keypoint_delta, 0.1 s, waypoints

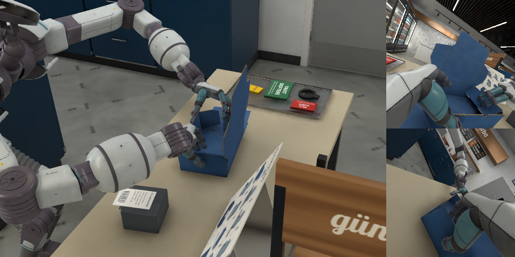R -24 1016 1316, 43 87 23, -7 -22 97, 51, tips 22 20 153, 30 91 155, 6 91 155. L 19 1008 1522, -13 43 -89, -93 25 26, 105, tips 21 9 153, 30 -113 156, 8 -120 154. Base. Camera 1084, -3 57 82, 100 4 0

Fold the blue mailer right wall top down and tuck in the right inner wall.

R501500502499499500500503492t500501500i500499500m500500500 L498505499557483484443517517t501458503i500528498m498520499 B500500500
